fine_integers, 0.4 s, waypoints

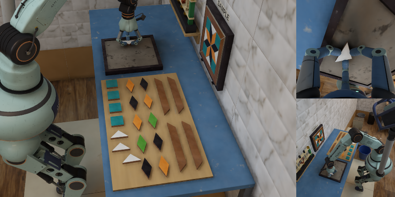R 401 335 24, -1 -1 -100, -1 -100 1, 24, tips 0 -21 133, 18 10 132, -17 10 132. Base. Camera 249 -1085 1003, 13 71 -69, 99 -17 1
40106,33508,2401,31352,-154,-168,2433,0,-2061,13259,1768,961,13198,-1732,952,13206,0,0,0

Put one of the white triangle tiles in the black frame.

40116,33504,2060,31363,-156,-152,908,0,-1861,13160,1569,761,13099,-1532,752,13106,-9,1,0
